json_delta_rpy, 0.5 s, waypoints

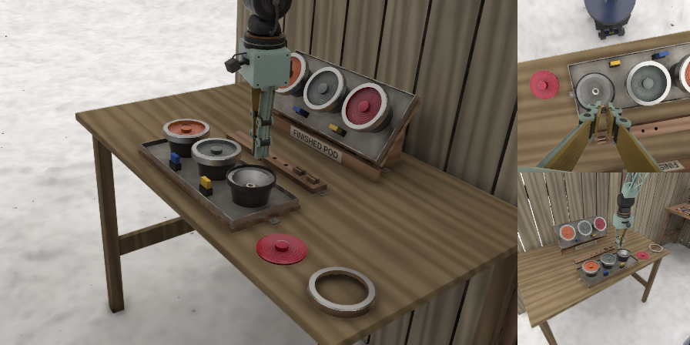R 822 -210 133, 2 0 -100, 31 95 1, 11. Base. Camera 106 -1147 679, 54 70 -46, 81 -59 5

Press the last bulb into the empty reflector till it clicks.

{"arm": {"position": {"x": -37.2, "y": -19.1, "z": -13.2}, "rotation": {"roll": -0.2, "pitch": 1.1, "yaw": 0.0}, "grip": 0.00}, "base": {"forward": -0.6, "left": 0.0, "turn_left": 0.0}}
